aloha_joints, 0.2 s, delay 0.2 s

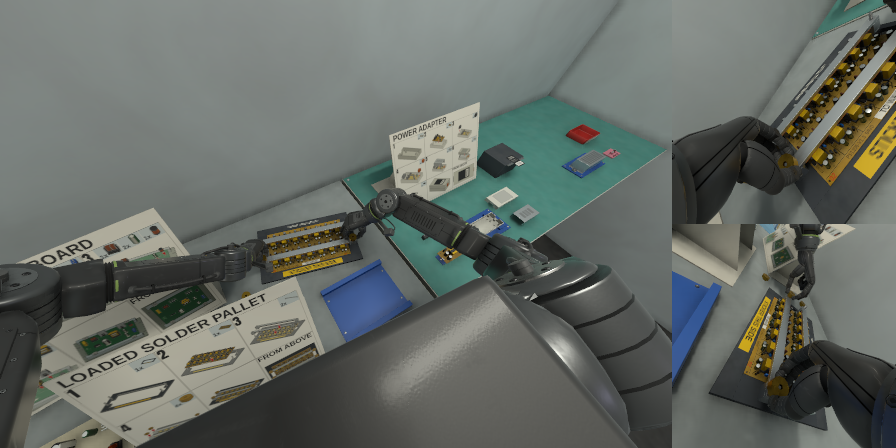R joints 15 45 -32 89 77 -57 -55, 457 -240 847, 0 1 -100, 42 91 0, 18, tips 12 23 104, 20 55 105, 5 54 104, -9 36 47, -18 35 43. L joints 75 26 -124 94 20 -43 94, 498 59 847, 0 0 -100, -93 36 0, 15, tips 18 -27 103, 21 -53 105, 3 -55 105, -9 -36 47, -18 -35 43. Torso joints 840. Base. Camera 119 -30 1499, 52 -23 -83, -40 -92 0
[1.310, 0.452, -2.160, 1.646, 0.344, -0.743, 1.637, 0.18, 0.018, -0.027, 0.103, 0.021, -0.053, 0.105, 0.003, -0.055, 0.105, -0.009, -0.036, 0.047, -0.018, -0.035, 0.043, 0.264, 0.792, -0.557, 1.556, 1.346, -0.987, -0.966, 0.23, 0.012, 0.023, 0.104, 0.020, 0.055, 0.105, 0.005, 0.054, 0.104, -0.009, 0.036, 0.047, -0.018, 0.035, 0.043, 0.840, 0.000, 0.000, 0.000]

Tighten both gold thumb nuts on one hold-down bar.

[1.279, 0.451, -2.122, 1.667, 0.347, -0.863, 1.711, 0.00, 0.005, -0.051, 0.092, 0.019, -0.041, 0.101, 0.004, -0.040, 0.098, -0.009, -0.036, 0.047, -0.018, -0.034, 0.043, 0.436, 0.694, -0.597, 1.325, 1.413, -1.110, -1.189, 0.04, 0.012, 0.040, 0.099, 0.018, 0.048, 0.103, 0.005, 0.047, 0.102, -0.009, 0.035, 0.047, -0.018, 0.034, 0.043, 0.840, 0.000, 0.000, 0.000]
